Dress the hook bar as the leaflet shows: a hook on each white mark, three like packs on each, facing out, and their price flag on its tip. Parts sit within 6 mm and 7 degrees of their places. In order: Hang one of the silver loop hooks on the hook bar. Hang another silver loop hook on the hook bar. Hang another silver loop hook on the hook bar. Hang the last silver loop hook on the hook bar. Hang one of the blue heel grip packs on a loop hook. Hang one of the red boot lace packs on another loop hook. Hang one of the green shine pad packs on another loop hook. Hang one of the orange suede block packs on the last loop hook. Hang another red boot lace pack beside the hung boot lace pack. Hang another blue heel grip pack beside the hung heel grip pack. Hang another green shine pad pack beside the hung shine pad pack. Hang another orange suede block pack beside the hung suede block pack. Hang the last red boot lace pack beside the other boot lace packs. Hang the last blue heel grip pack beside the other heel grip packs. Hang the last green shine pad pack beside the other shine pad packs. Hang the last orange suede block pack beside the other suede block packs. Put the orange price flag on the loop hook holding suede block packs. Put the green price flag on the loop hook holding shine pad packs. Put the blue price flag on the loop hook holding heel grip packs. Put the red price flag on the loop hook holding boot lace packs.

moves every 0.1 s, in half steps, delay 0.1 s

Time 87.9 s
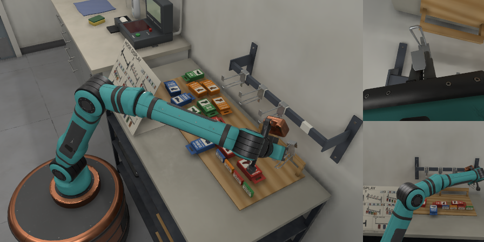C543 R598704429570561538433536565004

R486370505522544529500
R507394519541548522500
R523426526548540513500
R527460525542526504500
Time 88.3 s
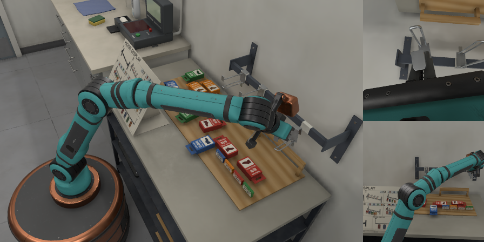C543 R595682429565570531441520579004

R523478520531518501500
R511488513517508499500
R503492506
R499496502503500499500
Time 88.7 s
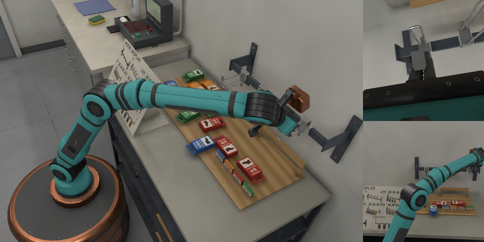C543 R600677433567565536452501588004

hold
hold
R505496507
R516496513
